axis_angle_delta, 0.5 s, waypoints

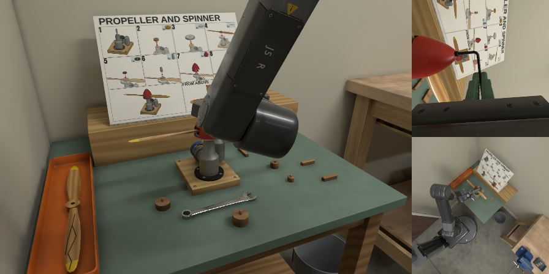R 573 144 227, 98 -22 0, 0 0 100, 4. Base. Camera 18 411 396, 85 -32 -42, -35 -94 -1

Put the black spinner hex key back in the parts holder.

position: 0.5 0.0 0.6; rotation: 0.00 0.01 1.00 6.4; gripper: 0.0
